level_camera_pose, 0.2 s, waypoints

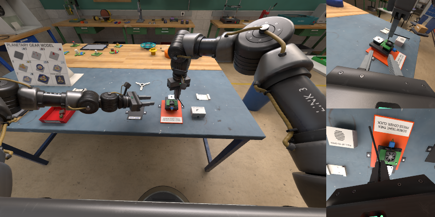R 80 422 480, 0 100 0, -94 0 -33, 3. L -72 421 447, 84 34 41, 44 0 -90, 42. Base. Head 1 48. Camera 522, 0 74 67, 100 0 0
R520605370500600500406500467003 L482605362584534541544500410042 B500500500 E500500

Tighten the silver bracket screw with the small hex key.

R520605370500600500422500437000
